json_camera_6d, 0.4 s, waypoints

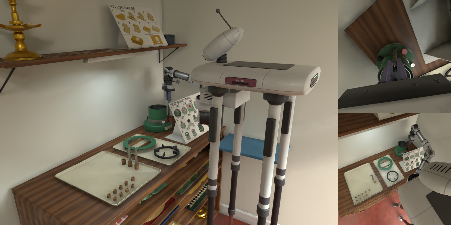R -5 -105 2021, 2 95 32, 60 24 -76, 13. Base. Camera 1613, -2 -95 -31
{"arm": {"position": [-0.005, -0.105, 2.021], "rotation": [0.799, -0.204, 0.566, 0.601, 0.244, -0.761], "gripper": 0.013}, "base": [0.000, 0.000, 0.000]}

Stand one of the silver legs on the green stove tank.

{"arm": {"position": [-0.010, -0.091, 2.025], "rotation": [0.798, -0.212, 0.564, 0.602, 0.246, -0.760], "gripper": 0.000}, "base": [0.000, 0.000, 0.000]}
